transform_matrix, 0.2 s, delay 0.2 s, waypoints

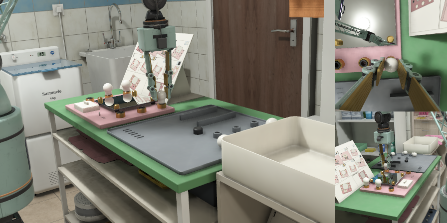R 596 -267 77, 0 0 -100, 98 -21 0, 37. Base. Camera -170 -1557 430, 50 82 -27, 84 -54 -7
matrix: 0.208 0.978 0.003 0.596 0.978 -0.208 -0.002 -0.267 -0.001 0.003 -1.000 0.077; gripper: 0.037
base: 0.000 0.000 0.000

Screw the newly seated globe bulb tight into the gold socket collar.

matrix: 0.485 0.875 0.002 0.596 0.875 -0.485 -0.003 -0.267 -0.001 0.003 -1.000 0.077; gripper: 0.028
